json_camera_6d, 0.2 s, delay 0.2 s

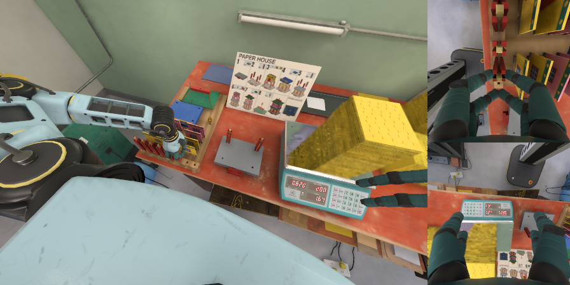R 361 108 268, 0 50 87, -98 -19 11, 112, tips 19 -66 131, 19 66 131, -19 66 131, -19 -66 131. L -152 42 620, 0 50 87, 32 -82 47, 14, tips 19 15 130, 19 -14 130, -19 -6 127, -19 6 127. Base. Head 25 60. Camera 1481, 0 -50 -87
{"right": {"position": [0.361, 0.108, 0.268], "rotation": [-0.221, 0.844, -0.488, -0.975, -0.192, 0.110], "gripper": 0.112, "thumb": [0.019, -0.066, 0.131], "index": [0.019, 0.066, 0.131], "middle": [-0.019, 0.066, 0.131], "ring": [-0.019, -0.066, 0.131]}, "left": {"position": [-0.152, 0.042, 0.620], "rotation": [-0.947, -0.277, 0.161, 0.321, -0.823, 0.470], "gripper": 0.014, "thumb": [0.019, 0.015, 0.130], "index": [0.019, -0.014, 0.130], "middle": [-0.019, -0.006, 0.127], "ring": [-0.019, 0.006, 0.127]}, "base": [0.000, 0.000, 0.000], "head": [0.439, 1.047]}

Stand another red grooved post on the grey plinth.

{"right": {"position": [0.361, 0.108, 0.267], "rotation": [-0.221, 0.844, -0.488, -0.975, -0.192, 0.110], "gripper": 0.112, "thumb": [0.019, -0.066, 0.131], "index": [0.019, 0.066, 0.131], "middle": [-0.019, 0.066, 0.131], "ring": [-0.019, -0.066, 0.131]}, "left": {"position": [-0.099, 0.029, 0.584], "rotation": [-0.947, -0.276, 0.162, 0.320, -0.823, 0.470], "gripper": 0.000, "thumb": [0.019, 0.000, 0.124], "index": [0.019, 0.009, 0.119], "middle": [-0.019, 0.006, 0.121], "ring": [-0.019, -0.006, 0.121]}, "base": [0.000, 0.000, 0.000], "head": [0.439, 1.047]}
